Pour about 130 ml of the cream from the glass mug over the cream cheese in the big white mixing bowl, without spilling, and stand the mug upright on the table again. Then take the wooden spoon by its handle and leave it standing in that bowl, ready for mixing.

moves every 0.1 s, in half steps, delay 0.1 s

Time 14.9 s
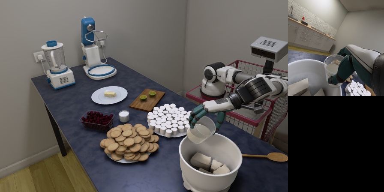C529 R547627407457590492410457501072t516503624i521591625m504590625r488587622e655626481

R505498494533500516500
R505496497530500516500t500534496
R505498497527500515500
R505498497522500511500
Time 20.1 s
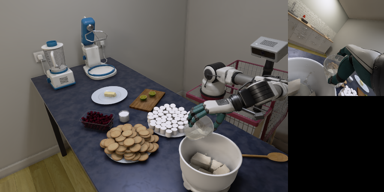C529 R544624408453588499412453497072t515503624i522591625m504590625r488587622e652626479

R424460537466498482500t503534496i499483500m500491500e467436505
R412468541466496482500e458430507
R402476545466496482500
R396488547466494482500
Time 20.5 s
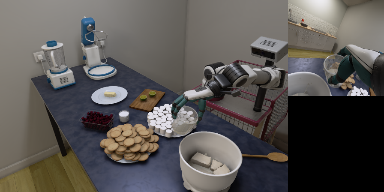C529 R529618414466591476406466505072t515503624i521591625m504590626r488587622e646613481

R395498545466494482500
R398506543467494484500e421426520
R402512540473494485500e414436520
R402518540480494489500e407446520
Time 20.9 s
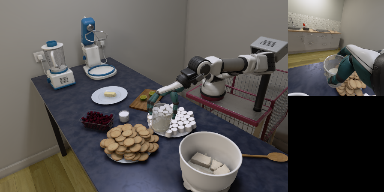C529 R507618421480586453402481508072t515503624i521591625m504590626r488587622e631595485

R400518542488494493500e403460518
R402518540493492497500e403476513
R400518542497492499500e400488510
R400520542500494500500e399498508
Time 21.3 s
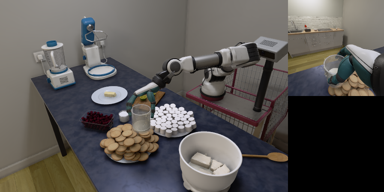C529 R487622429488582444401488505072t515503624i521591625m504590626r488587622e612586488

R402520540500494500500e400506510
R400520542500494500500e397512512
R402518540500494500500e398518514
R403518539499494503500e399524518
